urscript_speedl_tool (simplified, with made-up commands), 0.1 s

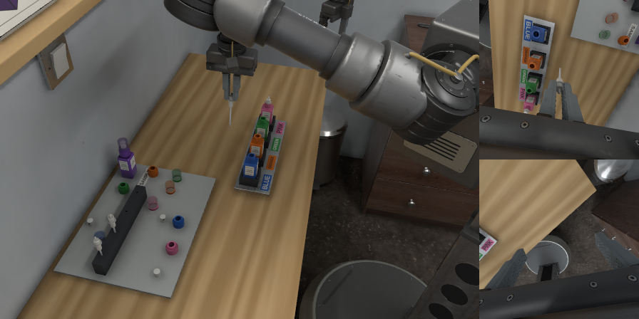R 308 611 1231, 0 100 0, 68 0 73, 110. L -5 581 856, 0 100 0, -97 0 23, 10. Base. Camera 815, 2 68 73, 100 -3 0

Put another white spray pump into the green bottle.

right: speedl(in_tool([0.000, 0.000, 0.000, 0.00, 0.00, 0.00]), a=5)
right: rq_move(0)
left: speedl(in_tool([-0.195, -0.136, -0.004, 0.00, 0.00, 0.00]), a=5)
left: rq_move(254)
set_base([0.000, 0.000, 0.00])
